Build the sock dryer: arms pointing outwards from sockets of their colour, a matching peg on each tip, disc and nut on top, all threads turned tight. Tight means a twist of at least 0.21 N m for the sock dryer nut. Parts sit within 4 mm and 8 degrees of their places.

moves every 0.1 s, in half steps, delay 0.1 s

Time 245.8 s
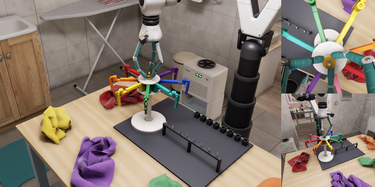C533 R512639502500600500441500581022t500484697i520502699m491514698e510529587

Ri454497482m522467484
hold
R506502504502504500500t501523491i454499482m521465484
Rt501523492i453500482m520464484
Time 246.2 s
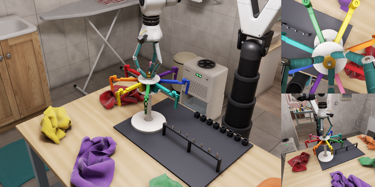C533 R512639502500600499445500583022t500484697i520502699m490514698e510529587

Rt501523492i453502482m520463484
Rt501523492i452502482m519462484
Rt501523491i452503481m519461483
Rt501523492i452504482m518460484
Rt501523492
Rt501512496i475500493m511480493
Rt500500499i500500501m501500500
Rt500499500i501500500m499500500
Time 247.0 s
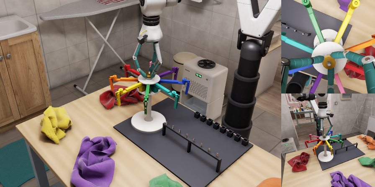C533 R512639503499600500445500584023t500484698i520502699m490514698e510529587

Rt500499500i500501500m498500500
Rt500499500i499502499m497500500
Rt500498500i500503500m497501500
Rt500489501i505510500m489503501
